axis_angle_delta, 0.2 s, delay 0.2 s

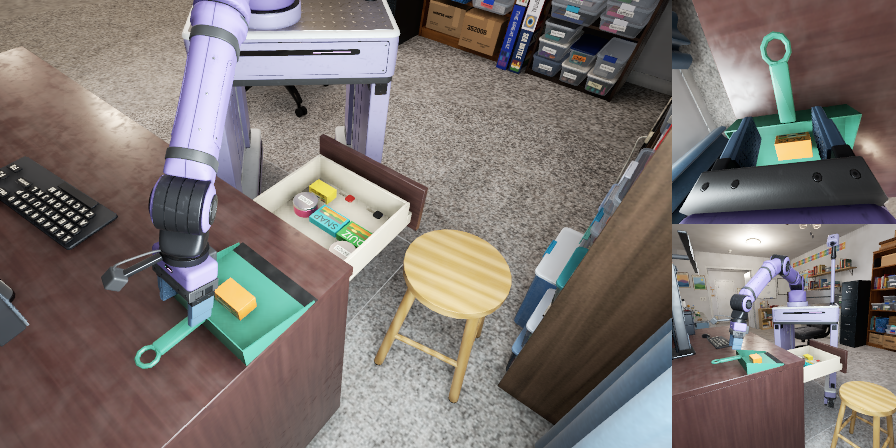R 1078 -190 824, 18 -18 -97, -71 -70 -1, 64. Camera 1496 5 1427, -69 7 -72, 8 100 2

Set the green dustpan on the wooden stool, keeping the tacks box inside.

position: 0.2 -0.4 -3.2; rotation: -0.06 -1.00 0.03 0.2; gripper: 5.9
